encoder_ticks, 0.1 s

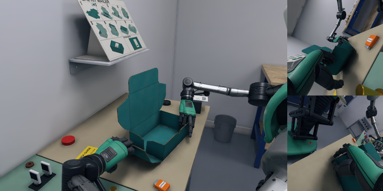R joints 54 30 -47 70 94 -99 -105, 479 -128 19, 4 17 -98, -69 72 9, 48, tips 14 52 118, 20 86 127, 4 146 109, -12 57 121, -25 61 109. L joints 28 67 -34 83 147 -67 -122, 483 287 78, 43 -52 -74, 14 84 -52, 60, tips 15 -9 125, 21 -84 125, 4 -84 125, -12 -85 122, -28 -87 109. Torso joints 290. Base. Camera 66 636 521, 63 -69 -37, -74 -68 1
2665,2387,1513,2847,3123,924,850,48,14,52,118,20,86,127,4,146,109,-12,57,121,-25,61,109,2372,2815,1657,2993,3721,1289,662,60,15,-9,125,21,-84,125,4,-84,125,-12,-85,122,-28,-87,109,290,0,0,2048

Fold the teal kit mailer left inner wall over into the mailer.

2664,2385,1509,2841,3120,926,851,34,13,59,116,20,86,127,6,151,104,-11,50,118,-24,61,109,2376,2782,1651,3007,3702,1315,671,60,15,-9,125,21,-84,125,4,-84,125,-12,-85,122,-28,-87,109,290,0,0,2048
